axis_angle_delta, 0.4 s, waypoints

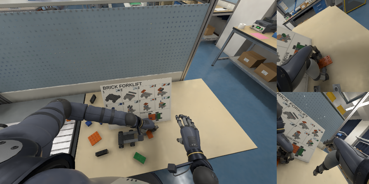R 389 -120 965, 62 17 -77, 74 20 64, 96, tips 15 -12 123, 21 106 124, 4 106 125, -13 107 122, -28 104 102. L 389 18 798, -13 -10 -99, -61 80 0, 26, tips 16 -18 107, 16 -76 108, 6 -43 74, -10 -40 66, -22 -39 59. Base. Head 15 50. Camera 125 20 1509, 63 17 -76, 26 -97 0

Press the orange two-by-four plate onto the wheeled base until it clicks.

right position: 0.0 0.0 0.0; rotation: 0.44 -0.73 0.52 0.1; thumb: 0.0 0.0 0.0; index: 0.0 0.0 0.0; middle: 0.0 0.0 0.0; ring: 0.0 0.0 0.0; little: 0.0 0.0 0.0
left position: -0.1 0.0 -0.3; rotation: -0.47 -0.88 0.10 0.1; gripper: 2.4; thumb: 0.0 -0.2 0.0; index: 0.0 0.3 -0.1; middle: 0.0 0.0 0.0; ring: 0.0 0.0 0.0; little: 0.0 0.0 -0.1
